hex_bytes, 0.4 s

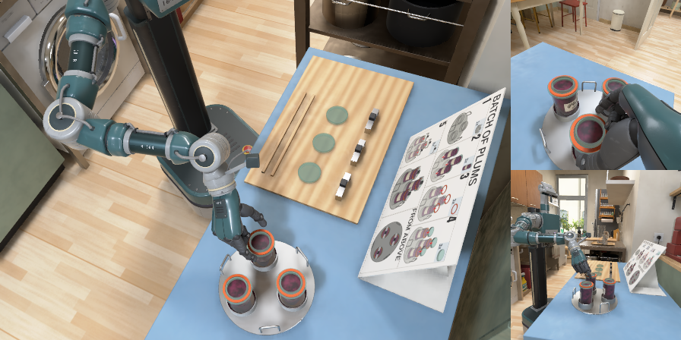R -91 938 391, 49 86 -13, -26 0 -97, 45, tips 15 6 125, 15 88 126, 6 43 75, -10 40 66, -21 39 59. Camera 1052, -9 85 52, 99 10 0

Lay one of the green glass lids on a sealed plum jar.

8CB72B6A18317FC7BB80B8017E88007FF81F800800800800800800800800800800
